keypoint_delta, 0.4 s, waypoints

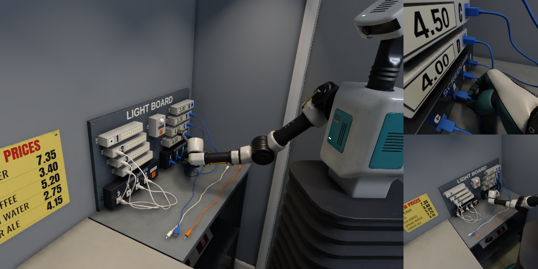R -61 660 1263, -52 81 27, 46 0 89, 0, tips 12 40 124, 15 61 126, 7 44 69, -10 41 62, -21 40 56. Base. Camera 701, 2 38 93, 100 -6 0

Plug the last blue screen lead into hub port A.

R484498501499499499498499500t504514495i503482493m500500500r499500499l500500499 B500500500
